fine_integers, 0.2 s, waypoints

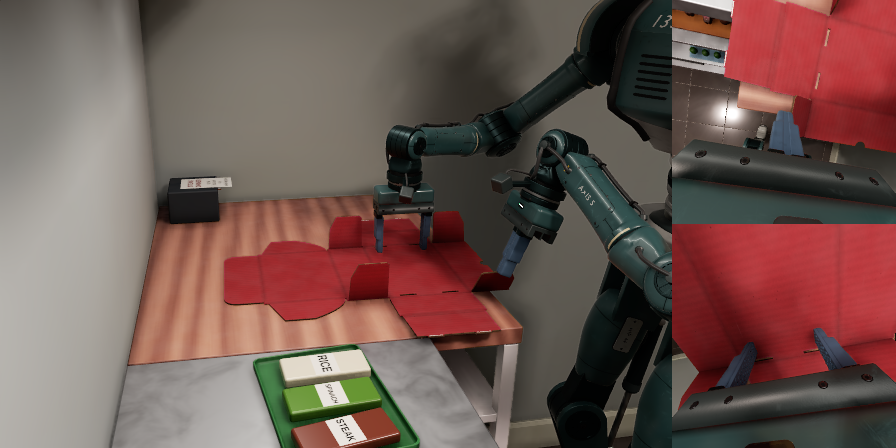R 470 -162 15, 1 -2 -100, 99 14 0, 80. L 330 76 65, 36 4 -93, 10 -100 -1, 0. Base. Camera 655 1067 508, -4 -94 -34, -100 4 0
47033,-16153,1503,20539,23559,-154,8023,33043,7626,6516,-30596,-1477,-5651,0,0,0,0

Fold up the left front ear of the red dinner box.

46577,-15755,180,20766,23614,-220,8042,33590,4022,6218,-30789,-1408,-5651,49,5,-14,-3
